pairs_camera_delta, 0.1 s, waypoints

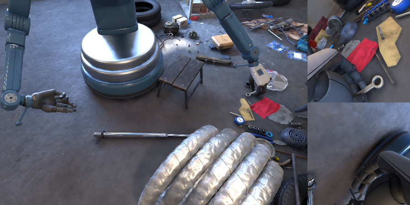R -457 37 1048, 97 24 11, -5 -27 96, 25, tips 21 43 176, 34 89 178, 9 90 178, -14 57 94, -30 55 84. L 707 -78 1319, 24 59 77, -38 -68 63, 6, tips 21 -52 176, 33 -79 177, 9 -81 177, -15 -61 80, -31 -60 73. Camera 1002, -3 -64 -77

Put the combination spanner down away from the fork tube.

R: position x=+0 y=+1 z=+0 rotation rx=+0.0 ry=+0.1 rz=-0.1 grip=+1 thumb thumb_x=+0 thumb_y=+0 thumb_z=+0 index index_x=-1 index_y=+0 index_z=+0 ring ring_x=+0 ring_y=+0 ring_z=+0 little little_x=+0 little_y=+0 little_z=+0 | L: position x=+0 y=+3 z=+4 rotation rx=+0.2 ry=+0.2 rz=+0.1 grip=-6 thumb thumb_x=+0 thumb_y=-9 thumb_z=-2 index index_x=+0 index_y=+5 index_z=-1 middle middle_x=+0 middle_y=+5 middle_z=-2 ring ring_x=+0 ring_y=+0 ring_z=+0 little little_x=+1 little_y=+0 little_z=+0
